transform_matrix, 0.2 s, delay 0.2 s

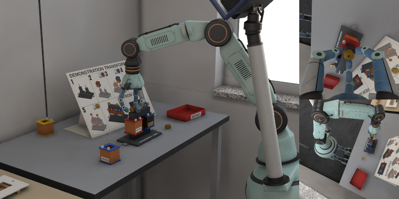R 502 127 144, 0 0 -100, 97 -23 0, 36, tips 0 -26 146, 22 14 146, -23 13 146. Base. Camera -474 1721 717, 47 -84 -28, -87 -49 -1
matrix: 0.225 0.974 -0.002 0.502 0.974 -0.225 -0.002 0.127 -0.002 -0.001 -1.000 0.144; gripper: 0.036; thumb: 0.000 -0.026 0.146; index: 0.022 0.014 0.146; middle: -0.023 0.013 0.146
base: 0.000 0.000 0.000

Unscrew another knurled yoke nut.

matrix: 0.923 0.384 -0.004 0.502 0.384 -0.923 0.000 0.127 -0.003 -0.002 -1.000 0.144; gripper: 0.037; index: 0.023 0.014 0.146; middle: -0.023 0.014 0.146
